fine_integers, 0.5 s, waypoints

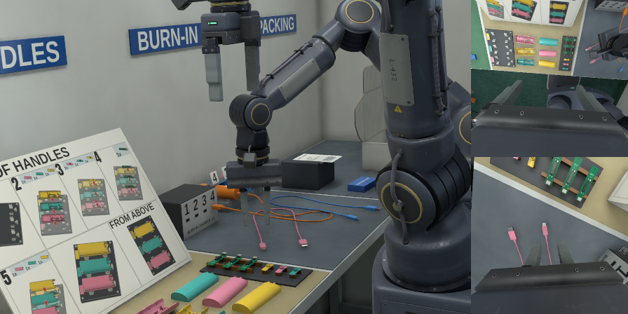R 455 10 59, 0 -1 -100, 87 49 0, 31. L 354 241 360, 0 0 -100, 0 -100 0, 110. Base. Camera -199 1194 488, 50 -84 -21, -87 -49 -6
45519,1026,5879,15798,27090,-74,3075,35353,24066,35967,31409,1,-32,11000,0,0,0

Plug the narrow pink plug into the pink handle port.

44361,1754,5190,15202,27434,-77,3075,35368,24050,35964,31425,-2,-3,11000,-46,-20,0
